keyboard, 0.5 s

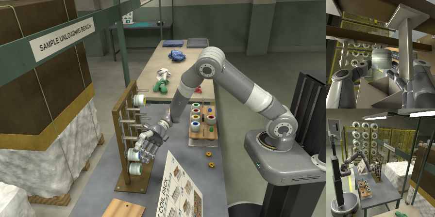R -148 695 809, -60 23 -76, 4 96 26, 49, tips 0 -34 175, 30 35 178, 0 38 178, -30 29 177. Base. Camera 902, -3 50 87, 100 5 0

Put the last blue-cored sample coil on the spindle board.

> d40 r6 w7 k1 q14 l4 x15 thumb 0 -1 0 index 0 -4 0 middle 0 -4 -1 ring 0 -2 1
